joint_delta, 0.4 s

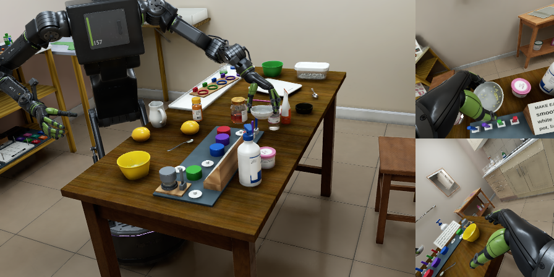R joints -36 52 0 124 -17 0 139, 377 -225 913, 41 87 -26, 90 -43 -1, 96, tips 15 -12 123, 21 106 124, 4 106 125, -13 107 122, -28 104 102. L joints 37 44 -23 81 23 -72 74, 606 443 900, 29 -20 -94, -55 -83 1, 75, tips 15 -3 126, 21 -96 127, 4 -91 126, -12 -93 122, -27 -93 108. Torso joints 439. Base. Camera 1904 -155 1514, -86 25 -45, 32 94 -9

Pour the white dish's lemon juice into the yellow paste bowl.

R500500500499500501500500t500500500 L496460510320442646555485t501472499i499517502m501513499r500500500l500500500
